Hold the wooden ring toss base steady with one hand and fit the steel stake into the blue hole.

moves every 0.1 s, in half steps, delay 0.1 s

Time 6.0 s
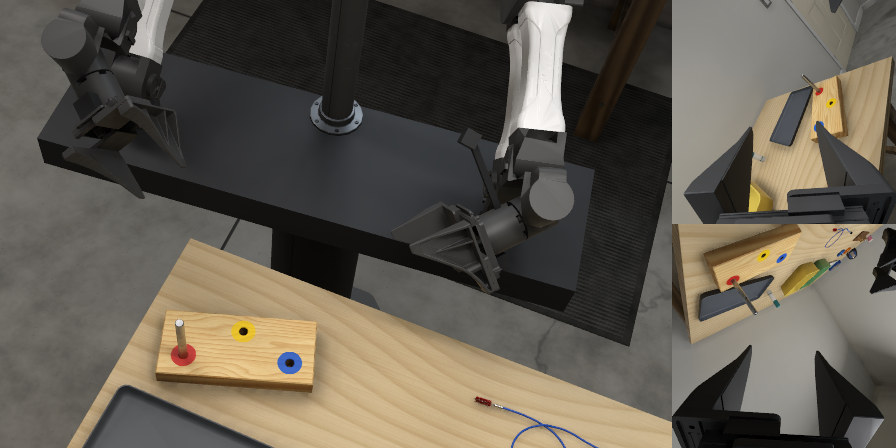C555 R458752435547526416574436522075 L537750413411522459482564574075

hold
R493504490501506502500 L493500490483502492500
R482510476502518503500 L481498474454502480500
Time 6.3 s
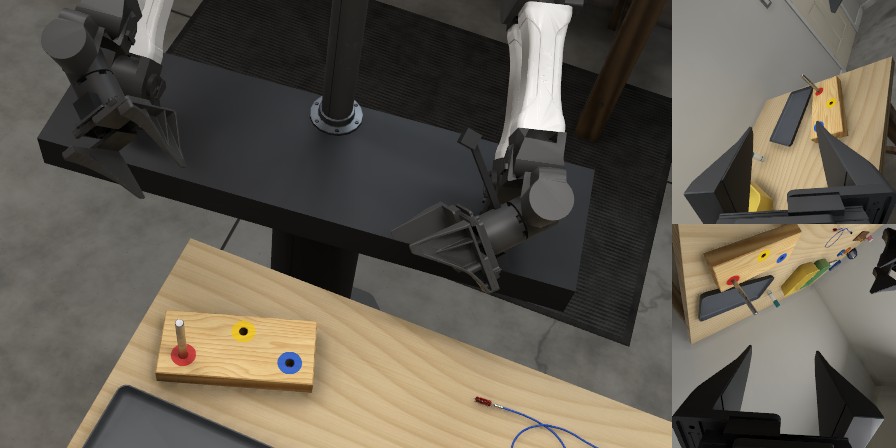C555 R458752435547526416574436522075 L537750413411522459482564574075

R477518465505524504500 L460502464433510467500
R477526458508526505500 L442508462420520459500
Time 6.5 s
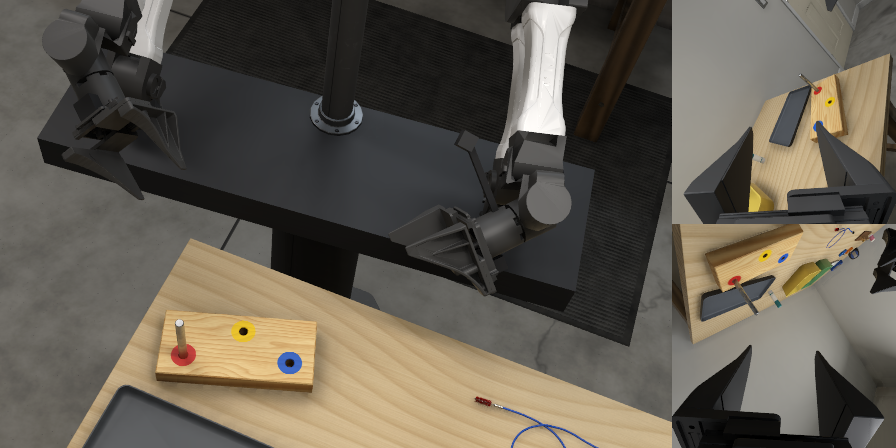C555 R458753435546528416575436519075 L536751412411523461486568572075

R481532457512524504500 L431520464420530454500
R487536458514520503500 L425534470425536451500
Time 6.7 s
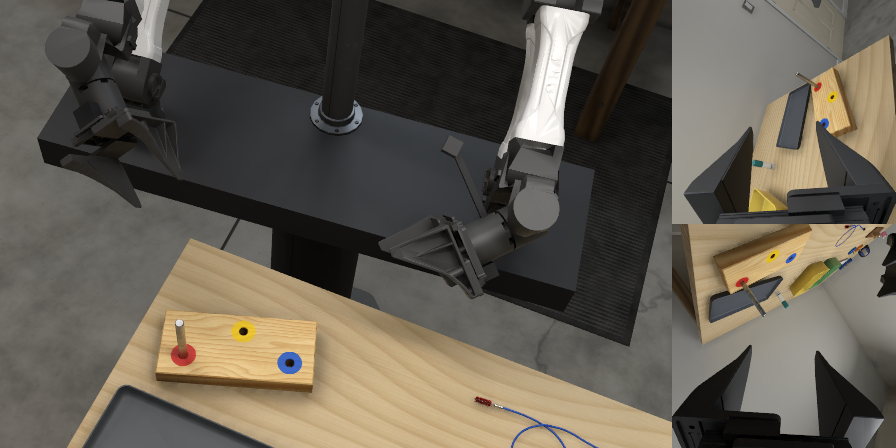C555 R457755432542531414576436514075 L531752410411526463497579562075

R490536459514520503500 L427542476431540450500
R491534458512518504500 L429548479433542448500
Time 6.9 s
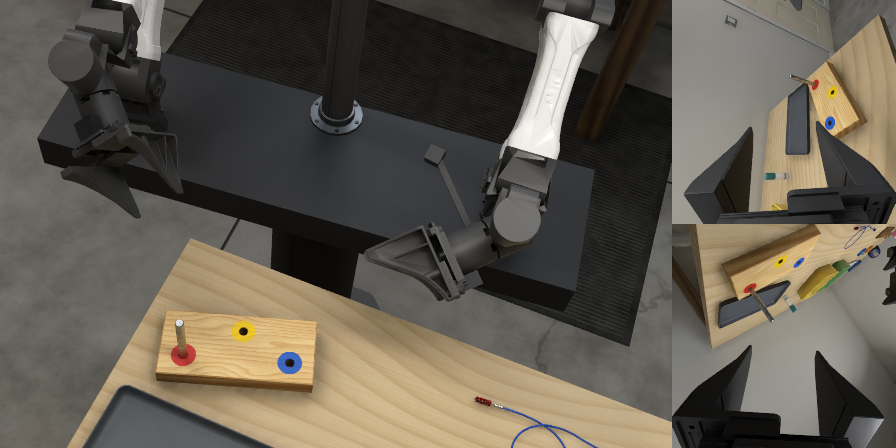C555 R457759430539535415576436508075 L525754409410530468512587549075

R493532459511518502500 L433550482433542446500
R493532459511518502500 L436554482435542445500
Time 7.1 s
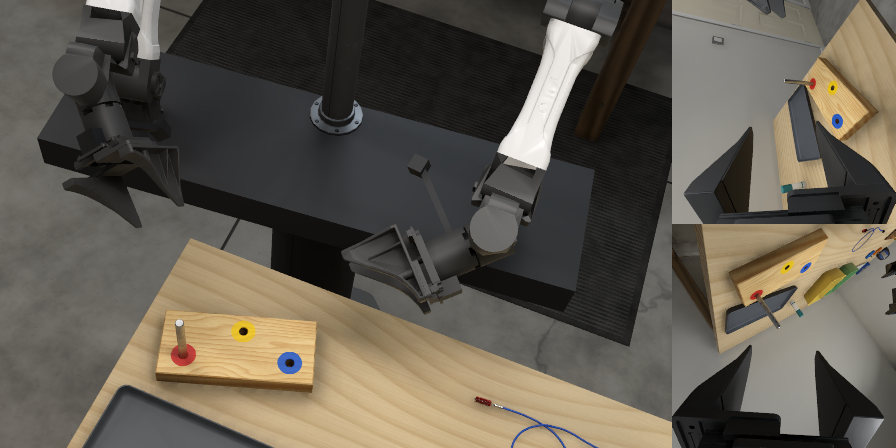C555 R458762428536540416577436503075 L519755407410535473525591533075

R493532459511518502500 L440554482432544444500
R493532459513518501460 L441554479432544444470
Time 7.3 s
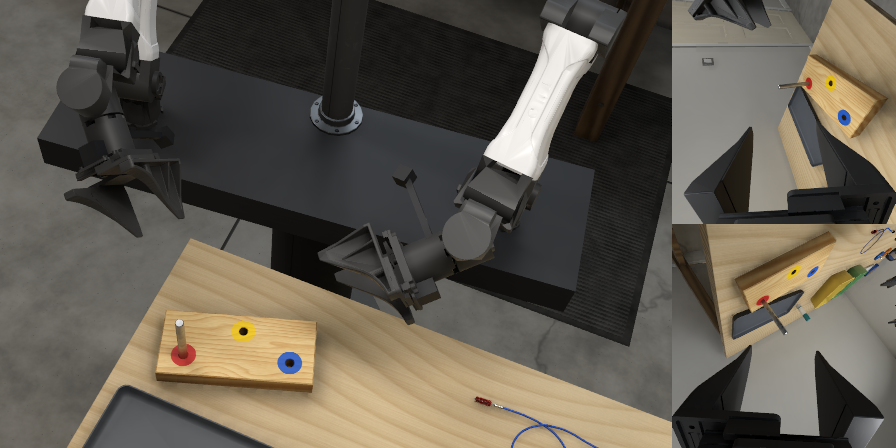C555 R458766426534544417577436498075 L513758406412541477538591515075

R493532459514518503460 L444552477429546443500
R494534461514516503460 L444548477428546444500
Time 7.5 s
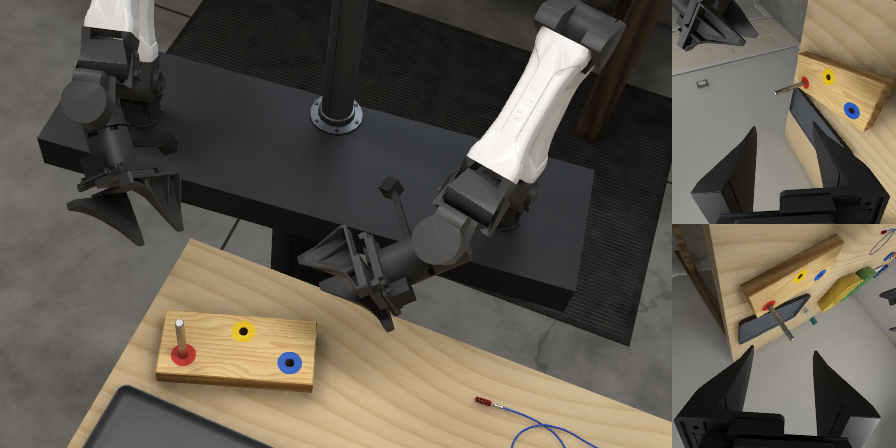C555 R458769423531548418577437493060 L507760405414547480549587496055

R495536463514516503460 L445546474428546444500
R496538464514516503469 L445544471428548444500
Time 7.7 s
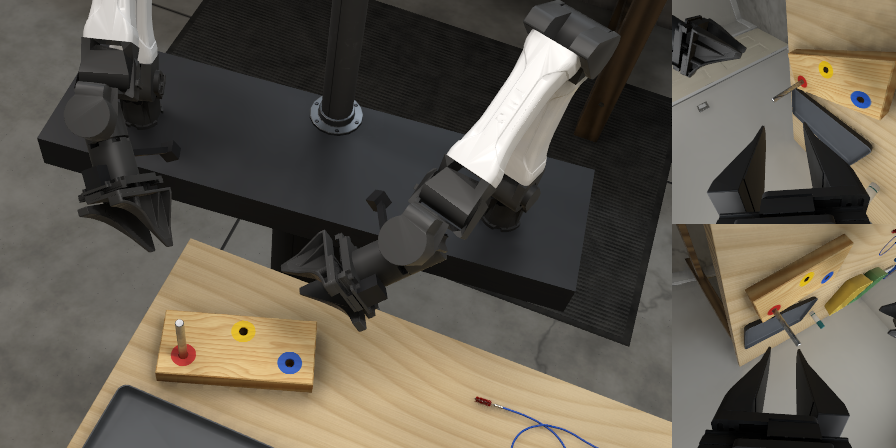C555 R458772421529552420577438487020 L501761404417553481556579475045

R499538465514516503500 L446544468427548447500
R499536465514516503500 L446542466427548447500
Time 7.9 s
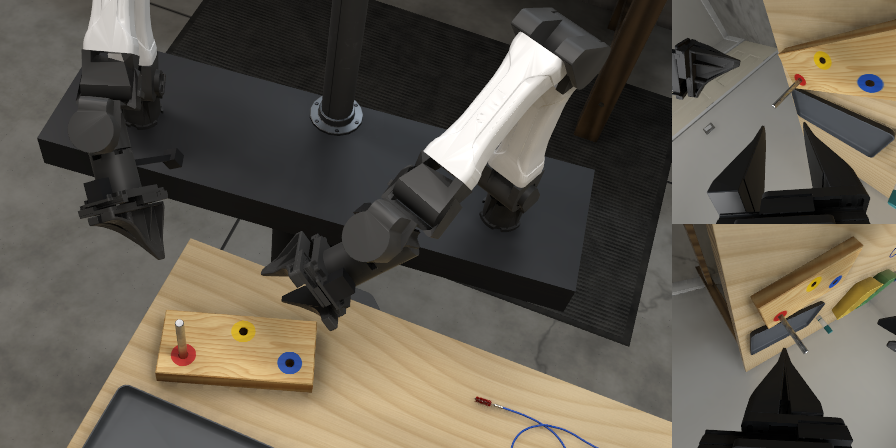C555 R458776419526557422578439482000 L495763402421558481560567456045

R499538465516518502500 L447542463426548448500
R500538467516516502500 L445538460424546449500
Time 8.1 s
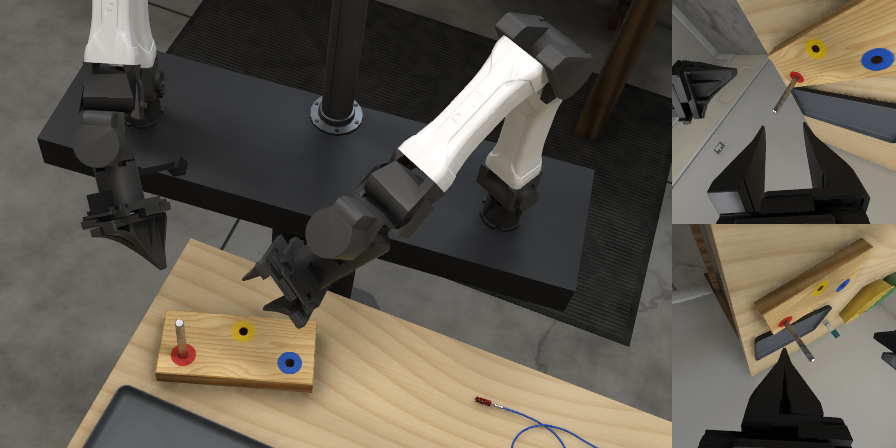C555 R459779418524560424577441477000 L489765400425563480560552439045

R501540468516516502500 L447538459426544453500
R500538471513514501500 L452540460428542456500
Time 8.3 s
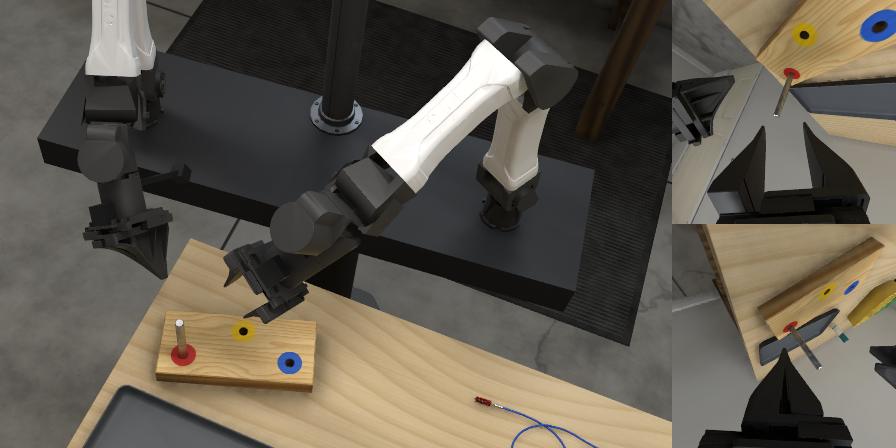C555 R459783416522564427577443472000 L483767398429566477556535425045

R504532476513510501500 L458538472444536465500
R507524481510506501500 L462534489463530476500
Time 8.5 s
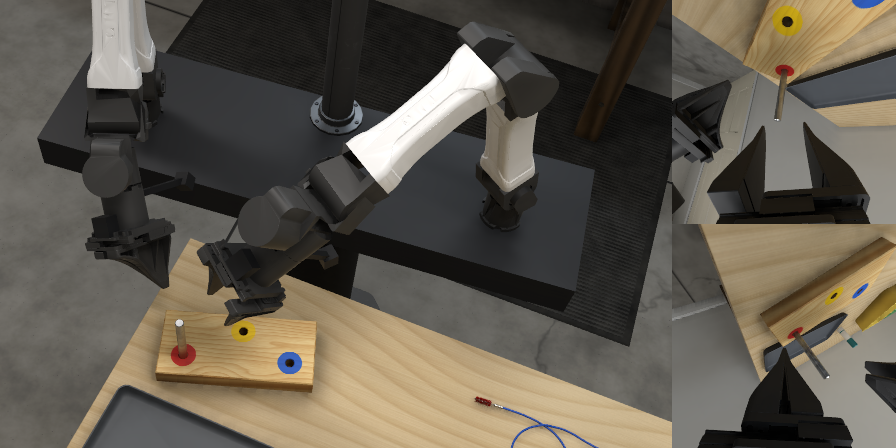C555 R460786414520568429577444468000 L478769396432568474550517415045

R507514486 L471524500
R505508492503502501500 L485516503490512492500
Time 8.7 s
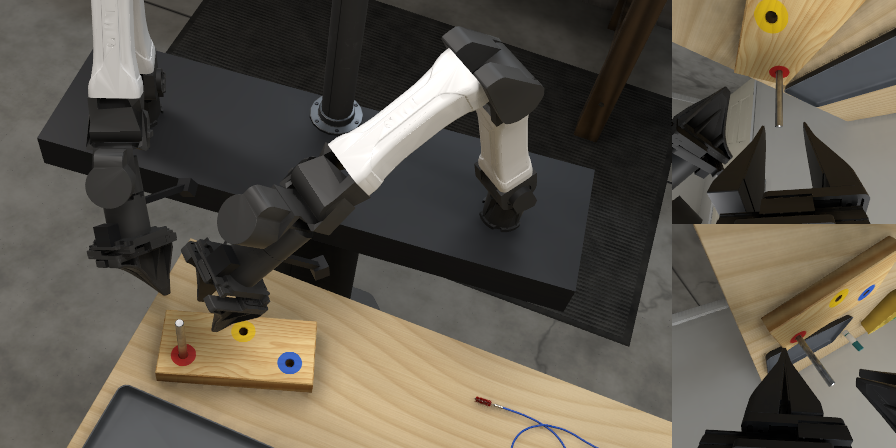C555 R460788413519570431576445466000 L475772395434570472544507410045

L496508501
hold
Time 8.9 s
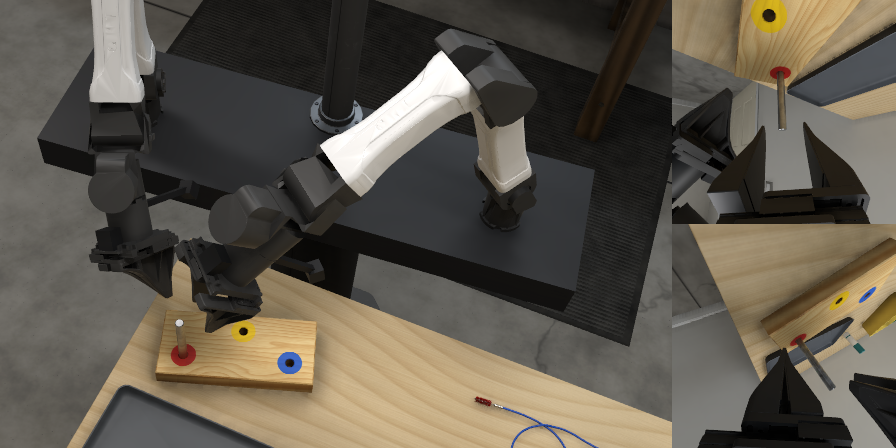C555 R461789413519570432576446465000 L473773396434570473542504409045

L501502497498502497495
R504498476493504500500 L485504491496500501500
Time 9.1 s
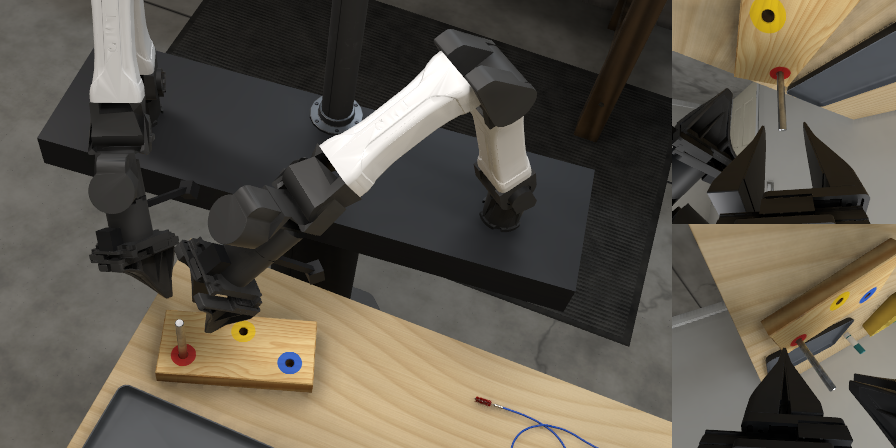C555 R461789413519570432576446465000 L473773396434570473541504409045

R510498446483508497500 L460510479491496508491
R513506439 L445522474489496509500
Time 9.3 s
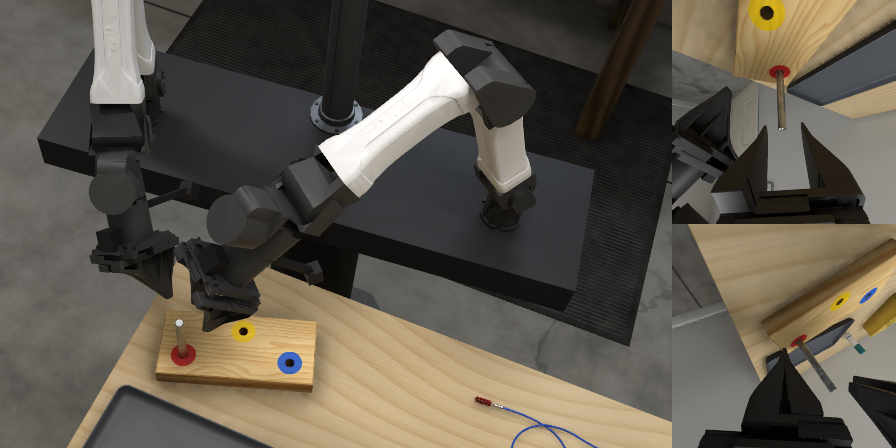C555 R461790412519571432576446465000 L472773396434570473541504409034

R511516452488506496500 L438534471488498508500
R509518473494504499500 L445534474490500507500
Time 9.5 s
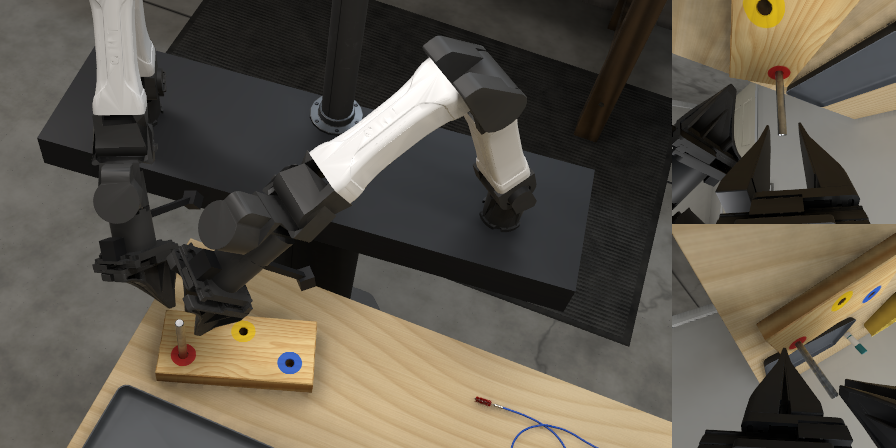C555 R462792409518569430576445465000 L469776395433569472541502409034

R503520491500502500500 L459532481492500503492
R499522506504502502500 L475522488496502501500
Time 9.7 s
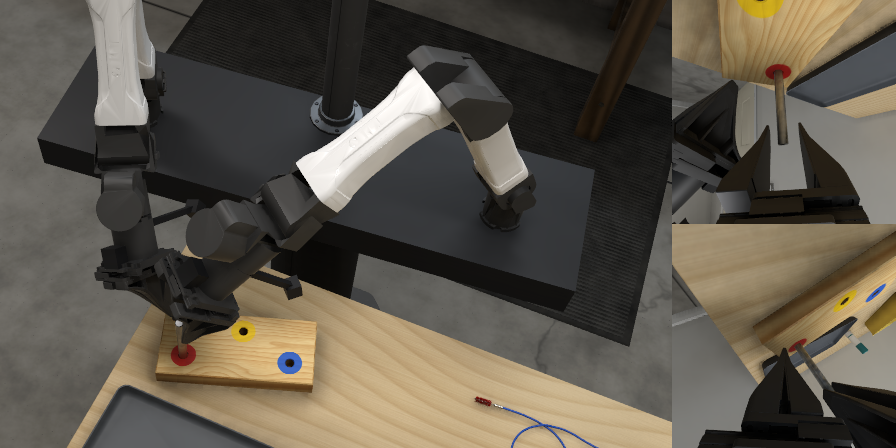C555 R463793407518569430575444465000 L465779393433568471541502409026

R494526516508502505500 L485512491497502499474
R490534528514502507500 L491504494
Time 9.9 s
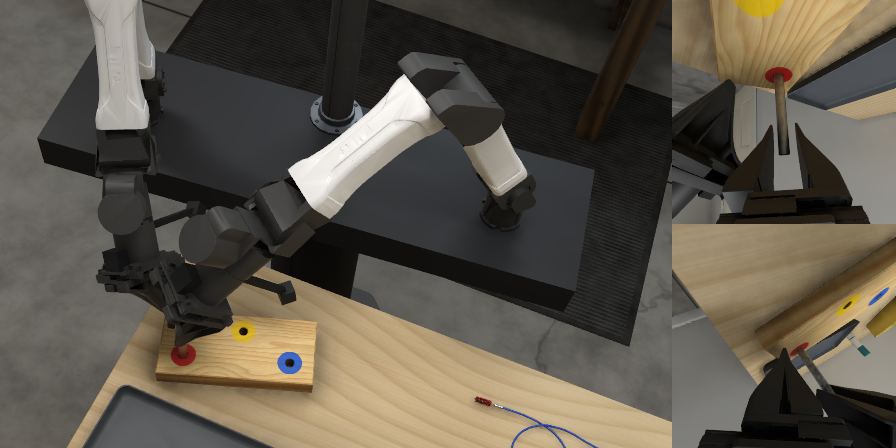C555 R463795408518570430576445464000 L464781393433568471541501409015

R487542539522502507500
R485548546525502510500
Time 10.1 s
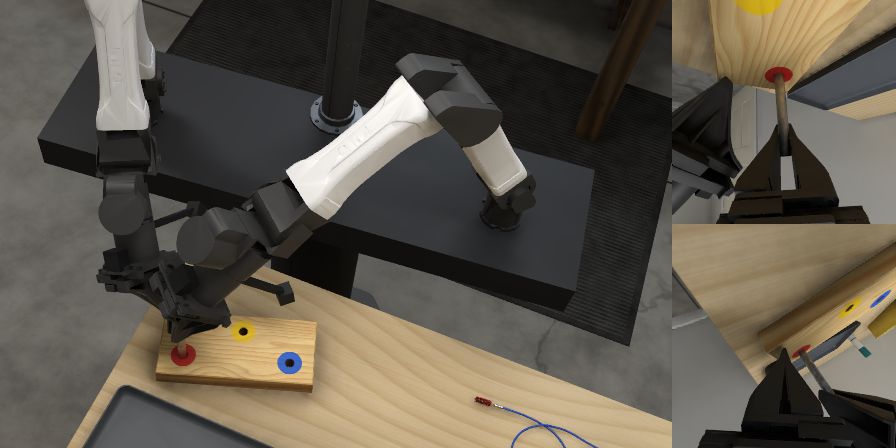C555 R463796408518570431576445464000 L463781393433568471541501409011

R486548548
L497500495
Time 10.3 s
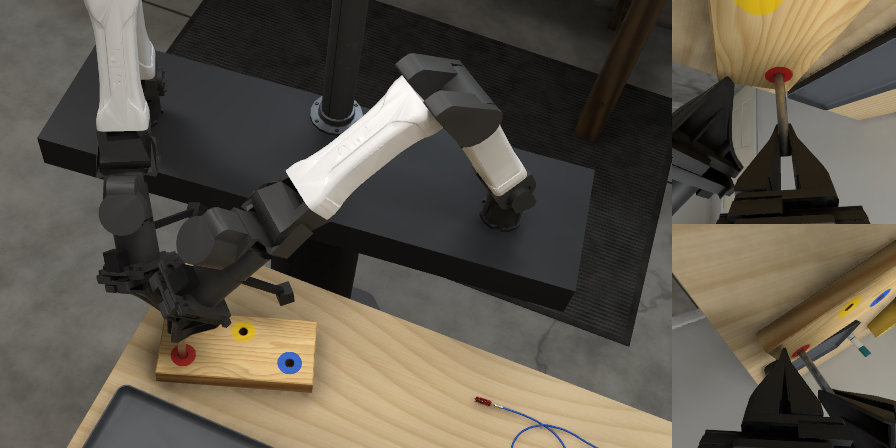C555 R463796408518570430575445464000 L463781393433568471541501409011

hold
hold
L502492499499500498500
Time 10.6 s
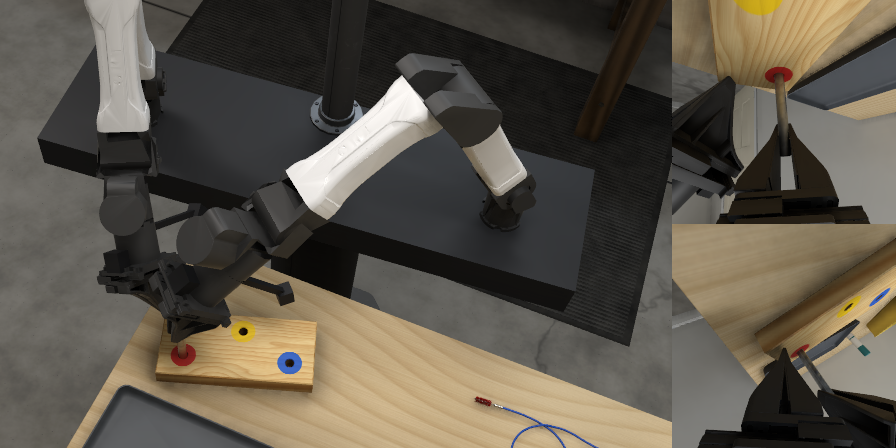C555 R463796408518569430575445464000 L463781392433568471541501409011

L509480503501500494500
L508458505
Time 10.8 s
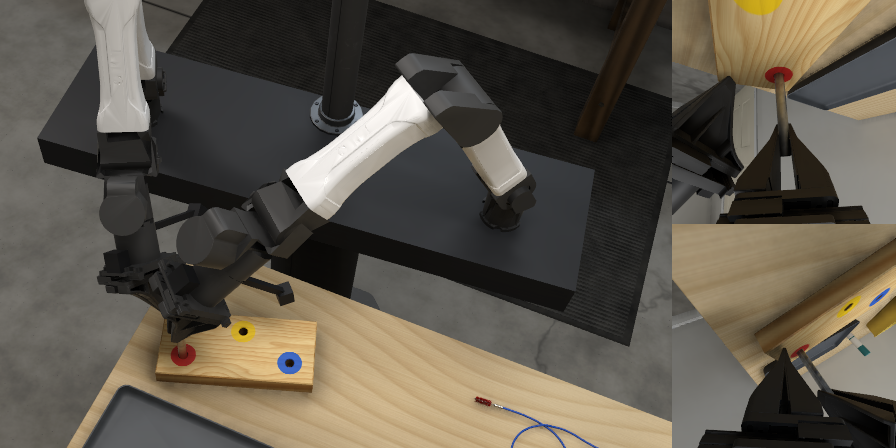C555 R463796408518569430575445464000 L463781393433569471541501409011

L503436501499500498500
L503418498495502508500
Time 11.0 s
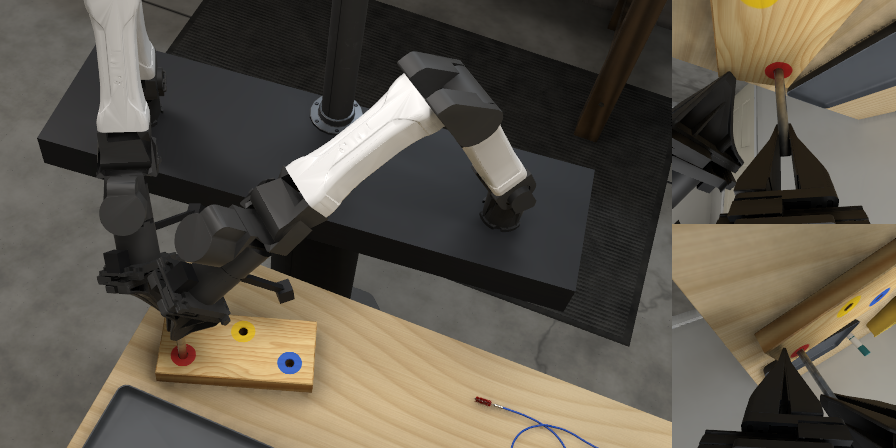C555 R463796408518569430575445464000 L463778393433569471541501409011

L509410496490504518500
L536420493487502520500
